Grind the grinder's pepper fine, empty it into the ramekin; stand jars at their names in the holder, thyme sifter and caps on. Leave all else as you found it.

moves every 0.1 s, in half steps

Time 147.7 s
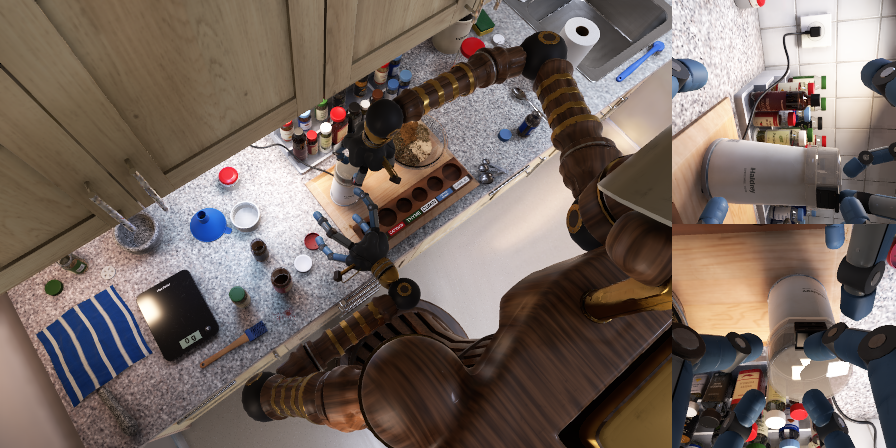C570 R519775395490599513402488518055t500463679i536500679m500537679r462500679e620707430 L507793361442519579439426472165t500592679i592500679m500408679r408500679e463778243

L567508526514496488500
L559510536508498492500
Ri512499504 L554512542
L547510542e544520545
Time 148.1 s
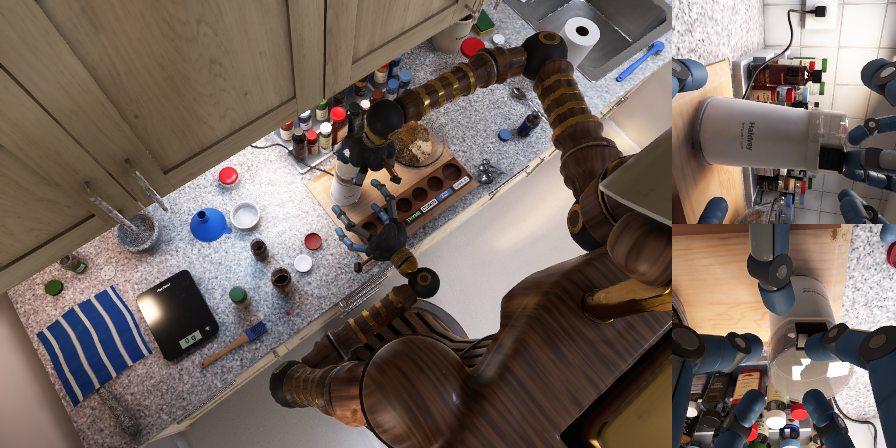C570 R519775395490599513402488518055t500463679i537500679m500537679r462500679e620707430 L520796370441518579436431467165t500592679i592500679m500408679r408500679e477786250

L543508536e536514544
L533506529
L521504518
L510502507
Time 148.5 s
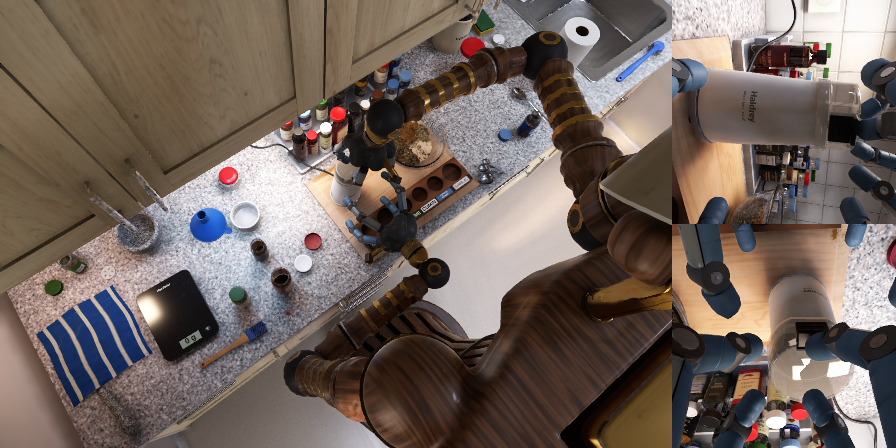C570 R519775395490599513402488518055t500463679i537500679m500537679r462500679e620707430 L526797375441518579436430468165t500592679i592500679m500408679r408500679e485789256

hold
hold
hold
hold
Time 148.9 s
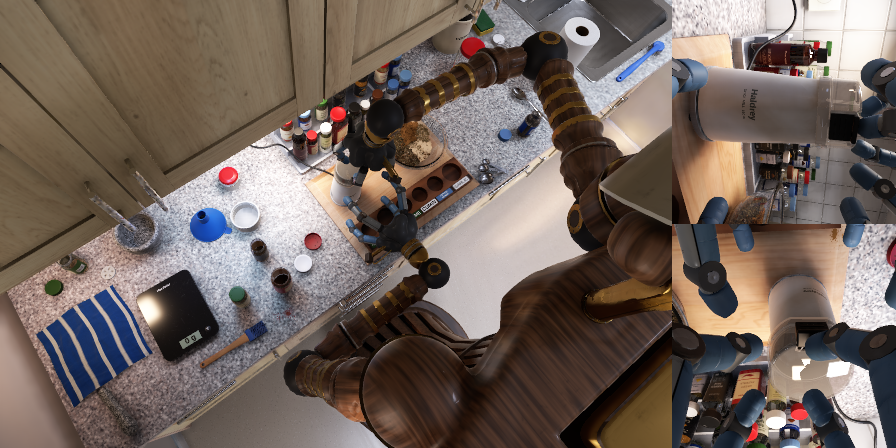C570 R519775395490599513402488518055t500463679i537500679m500537679r462500679e620707430 L526797376441518579436430468165t500592679i592500679m500408679r408500679e485789257

hold
L499498497
L496498498
hold
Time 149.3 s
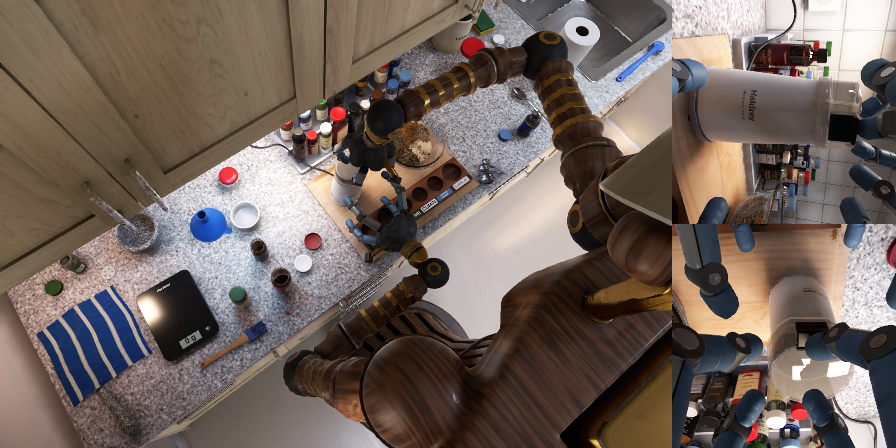C570 R519775395490599513402487518055t500463679i537500679m500537679r462500679e620707430 L526797376442518579436430468165t500592679i592500679m500408679r408500679e485789257

L499500497
Ri512498504
hold
hold
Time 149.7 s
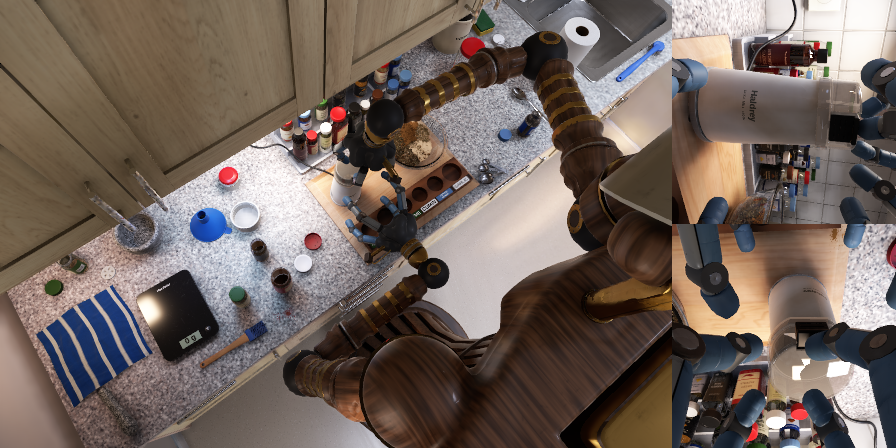C570 R519775395490599513402487518055t500463679i537500679m500537679r462500679e620707430 L526797376442518579436430468165t500592679i592500679m500408679r408500679e485789257

hold
hold
hold
hold
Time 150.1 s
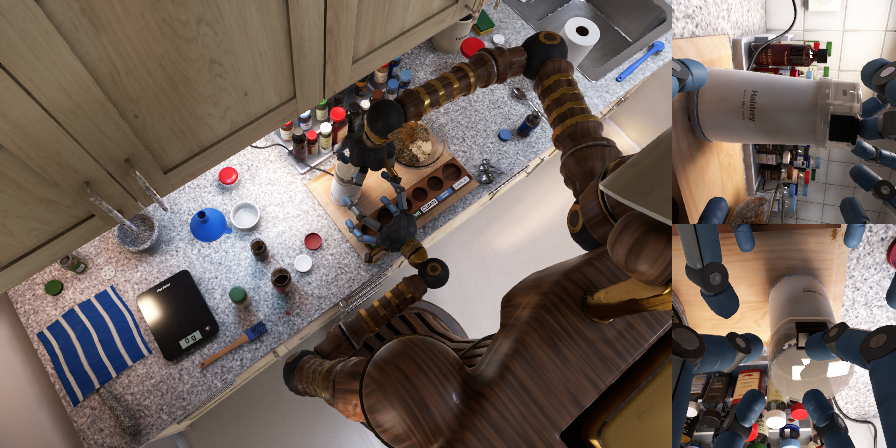C570 R519775395490599513402487518055t500463679i537500679m500537679r462500679e620707430 L526797376442518579436430468165t500592679i592500679m500408679r408500679e485789257

hold
hold
hold
hold
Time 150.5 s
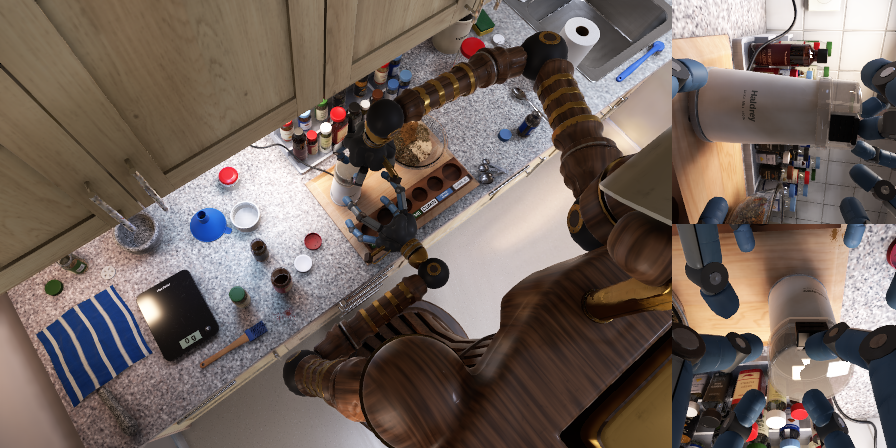C570 R519775395490599513402487518055t500463679i537500679m500537679r462500679e620707430 L526797376442518579436430468165t500592679i592500679m500408679r408500679e485789257

hold
hold
hold
hold
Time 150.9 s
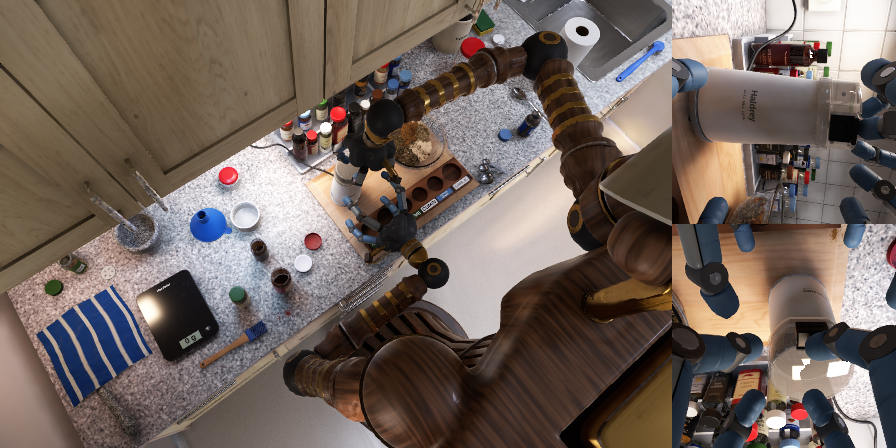C570 R519775395490599513402487518055t500463679i537500679m500537679r462500679e620707430 L526797376442518579436430468165t500592679i592500679m500408679r408500679e485789257

Ri512498503
hold
hold
hold
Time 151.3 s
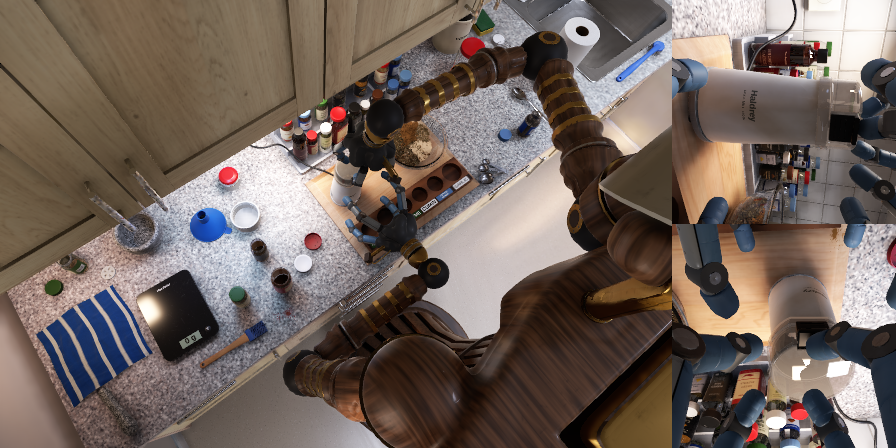C570 R519776395490599513402487518055t500463679i538500678m500537679r462500679e620707430 L526797376442518579436430468165t500592679i592500679m500408679r408500679e485789257

Ri511498504
hold
hold
Ri510498504
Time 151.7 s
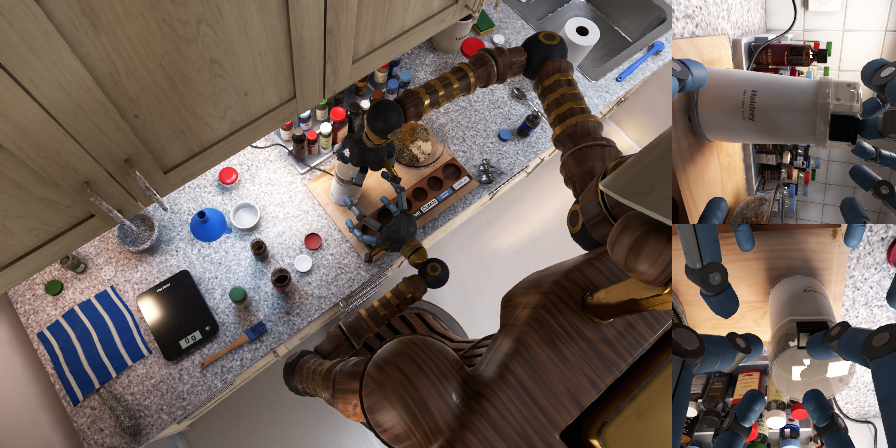C570 R519776395490599513402487518055t500463679i538500678m500537679r462500679e620707430 L526797376442518579436430468165t500592679i592500679m500408679r408500679e485789257

hold
hold
Ri510498505
hold
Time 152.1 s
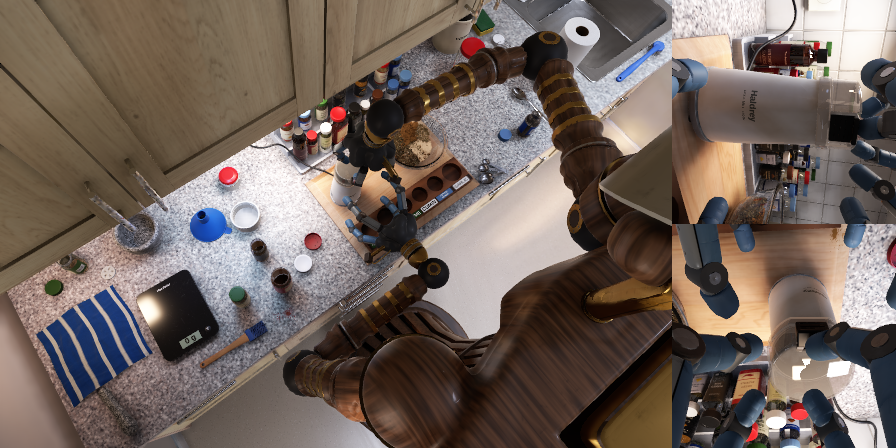C570 R519775395490599513402487518055t500463679i537500679m500537679r462500679e620707430 L526797376442518579436430468165t500592679i592500679m500408679r408500679e485789257

hold
hold
hold
hold
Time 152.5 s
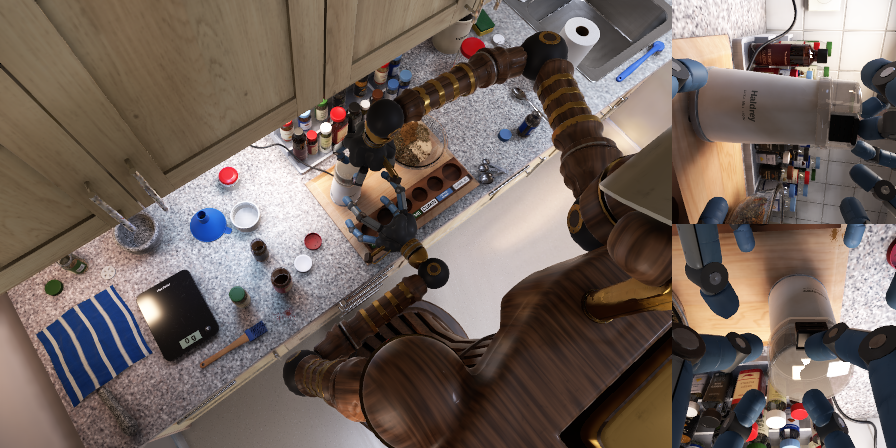C570 R519775395490599513402487518055t500463679i537500679m500537679r462500679e620707430 L526797376442518579436430468165t500592679i592500679m500408679r408500679e485789257

hold
hold
hold
hold
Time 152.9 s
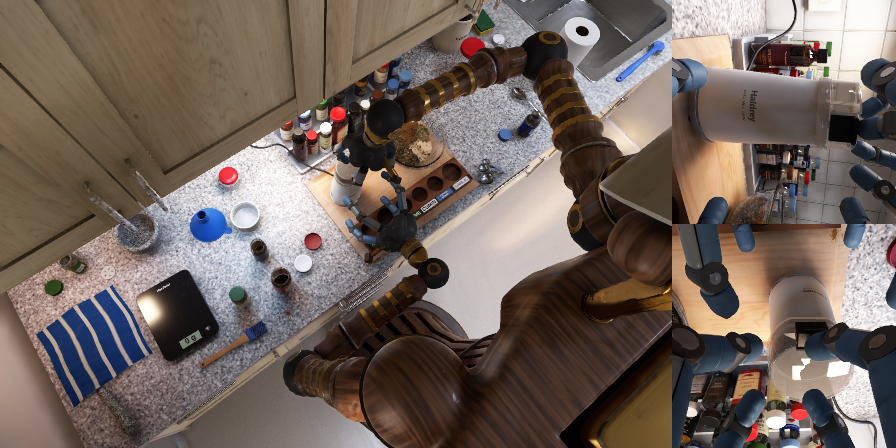C570 R519775395490599513402487518055t500463679i537500679m500537679r462500679e620707430 L526797376442518579436430468165t500592679i592500679m500408679r408500679e485789257

hold
hold
Ri512498504
hold
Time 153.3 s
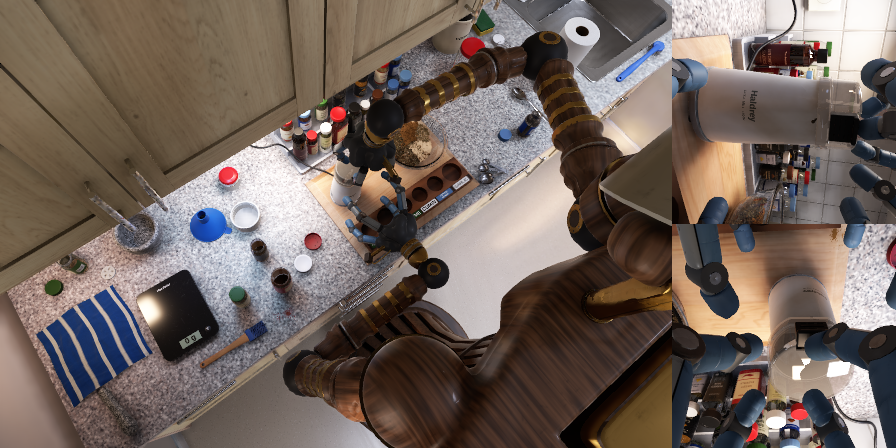C570 R519775395490599513402487518055t500463679i537500679m500537679r462500679e620707430 L526797376442518579436430468165t500592679i592500679m500408679r408500679e485789257

hold
hold
hold
hold
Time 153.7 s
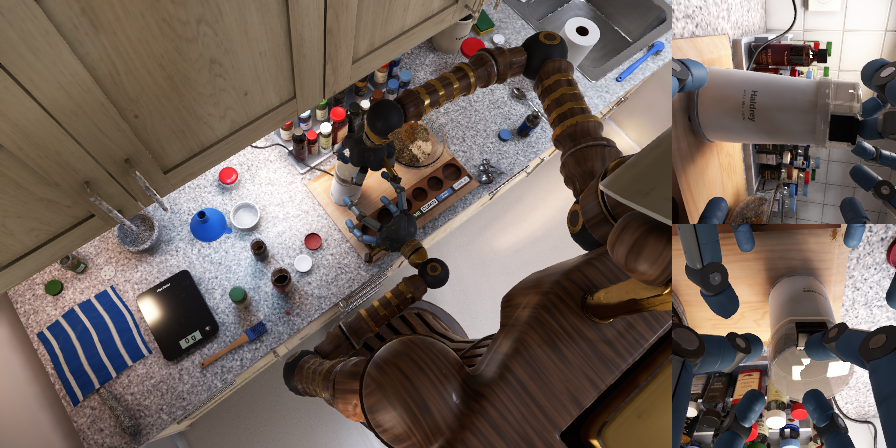C570 R519775395490599513402487518055t500463679i537500679m500537679r462500679e620707430 L526797376442518579436430468165t500592679i592500679m500408679r408500679e485789257

hold
hold
hold
hold
